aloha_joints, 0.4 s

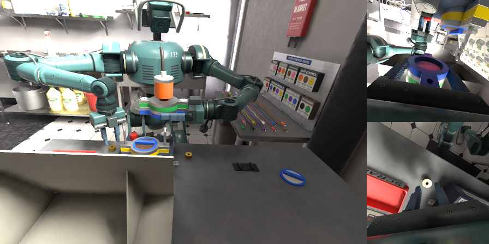R joints 93 65 -102 130 -95 83 -137, 342 -241 872, 0 -1 -100, -39 92 -1, 34. L joints 74 33 -82 88 -15 53 90, 442 -50 1023, -30 -95 -4, 95 -30 0, 94. Torso joints 341. Base. Camera 968 -172 1253, -84 30 -45, 31 95 5
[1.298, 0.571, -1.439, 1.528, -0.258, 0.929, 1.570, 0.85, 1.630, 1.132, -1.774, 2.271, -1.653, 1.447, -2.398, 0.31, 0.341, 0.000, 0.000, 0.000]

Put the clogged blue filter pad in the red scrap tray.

[1.284, 0.762, -1.442, 1.689, -0.224, 0.958, 1.544, 0.76, 1.811, 0.968, -1.680, 2.186, -1.409, 1.574, -1.706, 0.31, 0.341, 0.000, 0.000, 0.000]
